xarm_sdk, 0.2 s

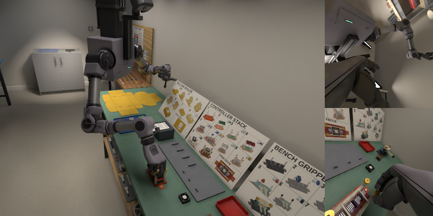R 508 -487 89, -1 -1 -100, 85 -53 0, 15, tips 14 32 124, 22 62 125, 5 62 125, -11 40 58, -27 38 54. L 359 108 349, 74 -64 18, 66 65 -39, 96, tips 15 12 123, 26 -105 124, 5 -106 125, -16 -106 122, -40 -102 103. Base. Camera 694 -1106 727, -26 86 -44, 95 32 7
right.set_servo_cartesian([508.0, -486.9, 88.6, -179.9, 0.7, 58.3])
right.set_gripper_position(130)
right.move_thumb(13.8, 32.1, 123.8)
right.move_index(21.8, 61.7, 124.9)
right.move_middle(5.0, 61.9, 125.2)
right.move_ring(-11.5, 40.2, 57.8)
right.move_little(-27.1, 37.6, 53.7)
left.set_servo_cartesian([358.6, 107.8, 348.8, -64.9, 64.6, -108.0])
left.set_gripper_position(850)
left.move_thumb(15.1, 12.0, 123.1)
left.move_index(25.9, -105.5, 124.4)
left.move_middle(5.0, -106.2, 125.3)
left.move_ring(-16.1, -106.3, 121.7)
left.move_little(-39.7, -102.1, 103.2)
base.move(0.0, 0.0, 0.0)

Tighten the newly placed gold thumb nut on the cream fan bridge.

right.set_servo_cartesian([507.1, -487.2, 88.5, -179.9, 0.1, 84.3])
right.move_thumb(13.6, 32.3, 123.5)
right.move_index(21.7, 60.5, 124.8)
right.move_middle(5.0, 62.0, 125.2)
right.move_ring(-11.4, 40.7, 57.4)
right.move_little(-27.3, 37.5, 53.5)
left.set_servo_cartesian([358.6, 107.3, 348.8, -64.9, 64.5, -107.9])
left.move_thumb(15.0, 12.0, 123.1)
left.move_index(25.9, -105.4, 124.4)
